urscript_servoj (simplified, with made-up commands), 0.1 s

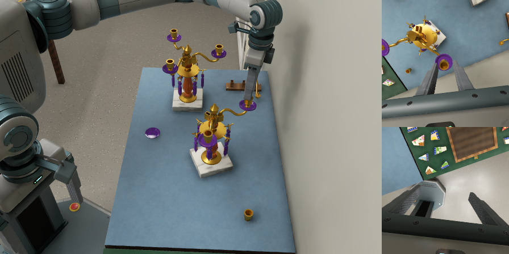R joints 110 47 -87 122 -69 97 -103, 478 -211 1179, 0 0 -100, 0 -100 0, 128. L joints 83 66 -77 92 91 -97 -143, 585 489 1038, -4 -5 -100, -18 98 -4, 40. Torso joints 762. Base. Camera 893 -414 1821, -35 61 -71, 87 50 0
right: servoj([1.9176, 0.8145, -1.5230, 2.1293, -1.2091, 1.6951, -1.7975])
right: rq_move(0)
left: servoj([1.4505, 1.1484, -1.3421, 1.6060, 1.5845, -1.6994, -2.5032])
left: rq_move(176)
set_torso([0.762])
set_base([0.000, 0.000, 0.0000])

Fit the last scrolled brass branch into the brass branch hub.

right: servoj([1.9189, 0.8137, -1.5225, 2.1299, -1.2080, 1.6954, -1.7959])
left: servoj([1.4655, 1.2441, -1.3174, 1.6028, 1.6031, -1.7080, -2.3565])
set_base([0.000, 0.000, 0.0004])
